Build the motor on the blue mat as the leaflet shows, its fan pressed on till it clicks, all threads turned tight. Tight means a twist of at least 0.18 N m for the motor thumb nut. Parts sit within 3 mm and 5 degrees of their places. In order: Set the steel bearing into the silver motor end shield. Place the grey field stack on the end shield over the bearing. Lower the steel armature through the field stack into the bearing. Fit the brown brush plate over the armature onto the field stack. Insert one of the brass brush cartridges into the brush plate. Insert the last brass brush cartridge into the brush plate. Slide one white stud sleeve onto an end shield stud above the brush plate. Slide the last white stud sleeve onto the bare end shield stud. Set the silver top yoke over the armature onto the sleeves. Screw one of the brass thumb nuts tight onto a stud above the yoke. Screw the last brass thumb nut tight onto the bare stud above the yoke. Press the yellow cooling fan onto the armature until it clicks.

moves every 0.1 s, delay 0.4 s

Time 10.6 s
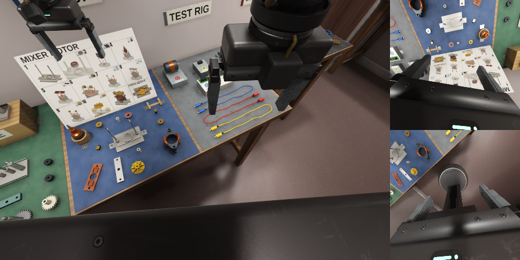C559 R522558297500600500600500508110e585482307 L418573355500600500400500492110e393495299

L502533504501507499460
L502543506502510499460
L502551506502511499460
L503553506503512499473
L504554506503512499500
L504554506503513499500
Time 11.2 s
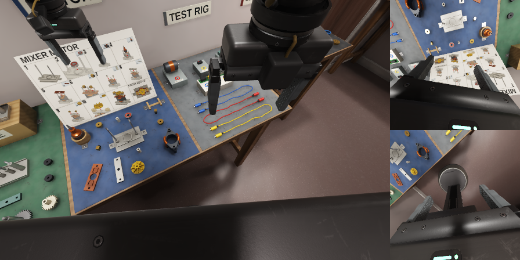C559 R522558297500600500600500508110e585482307 L418580356500600501400500497087e391499301

L503555507503513500500e494541514
L503555507503512500500e494544513
L503554507503512500500
L503552507503512499500
L503547505503511500500
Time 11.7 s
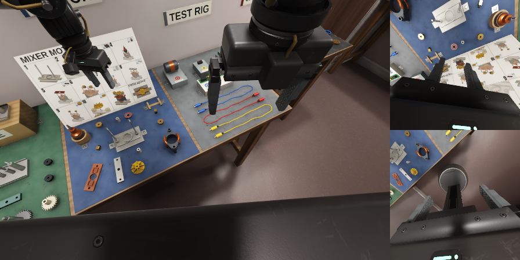C559 R522558297500600500600500508110e585482307 L420607359502600504402502518046e387515308

L502539504502508500500
L502528503502505500500
L501520502501503500500
L501510501
hold
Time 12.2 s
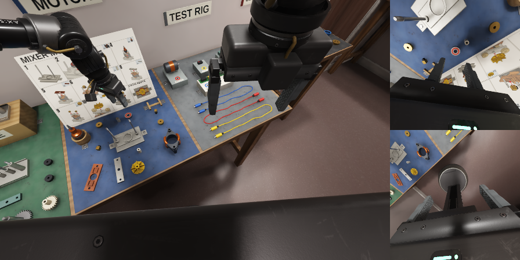C559 R522558297500600500600500508110e585482307 L421634363504600508408500538046e387535313

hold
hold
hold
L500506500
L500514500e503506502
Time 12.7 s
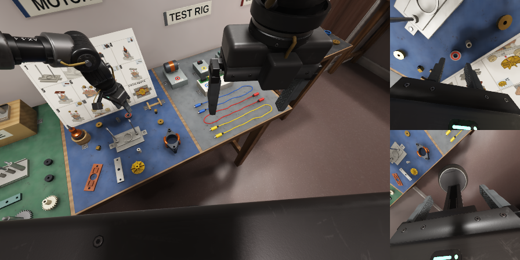C559 R522558297500600500600500508110e585482307 L422643364504599509410500543046e388541315

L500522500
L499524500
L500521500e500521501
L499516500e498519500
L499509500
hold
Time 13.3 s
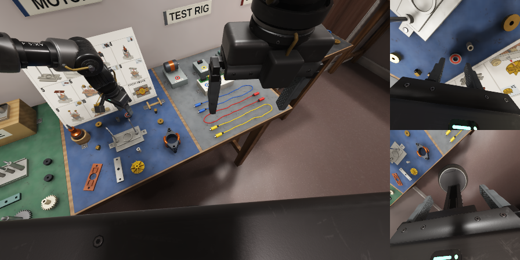C559 R522557297500600500600500508110e585482307 L422648364504599509410500543046e389543316

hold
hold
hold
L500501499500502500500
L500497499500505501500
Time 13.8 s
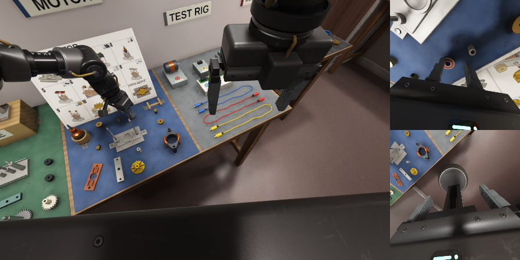C558 R522558297500600500600500508110e585482308 L421653365505599509410500543046e389550317

L501494500500509501500
L502491500501513500500
L503490499501515500500
L504491498500516500500
L505493499500515500500
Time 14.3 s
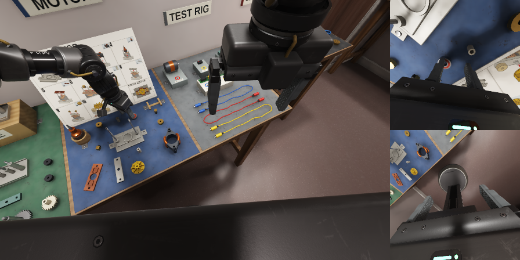C559 R522558297500600500600500508110e585482307 L422652364505599509412500547046e389549316

L505494500500512500500
L506493499500508500500
L507493498
L505495498
hold
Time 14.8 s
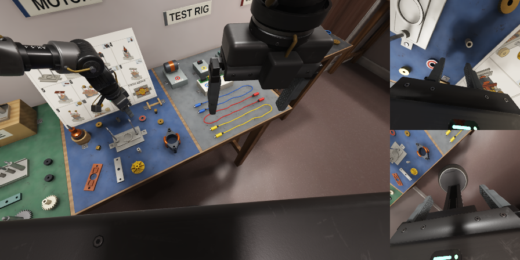C559 R522558297500600500600500508110e585482307 L423648364507599508426500568046e389546316

L501499500
hold
hold
L507500498500504500500
L515500496500507500500
